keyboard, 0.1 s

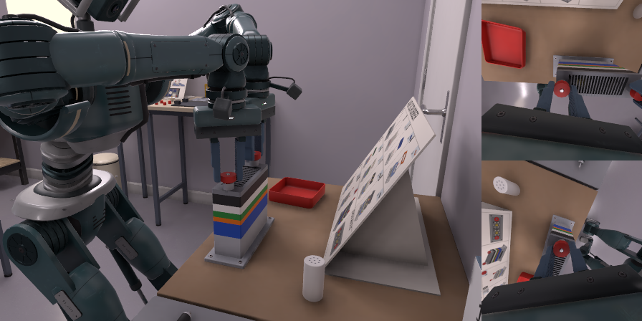R -26 223 635, -1 100 1, -98 0 -19, 29. L 26 223 770, 0 100 1, -51 1 -86, 29. Base. Camera 393, 0 30 95, 100 1 0

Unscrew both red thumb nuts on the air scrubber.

R> q12 x8 L> q12 x9
